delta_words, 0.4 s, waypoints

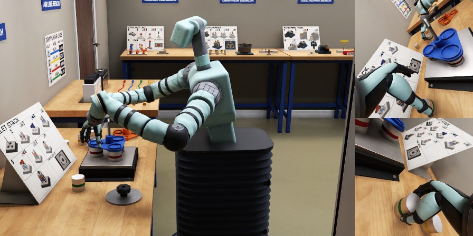R -395 667 1870, 0 100 0, -71 0 -70, 44, tips 13 10 105, 18 66 106, 4 67 106. L -318 535 1468, 0 100 0, 69 0 -72, 81, tips 13 10 103, 18 -89 104, 3 -90 105. Base. Camera 707, 0 28 96, 100 0 0

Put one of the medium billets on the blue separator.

R right 1 up 8 close 18t501519498i500488498m500493498 L right 0 B500500500
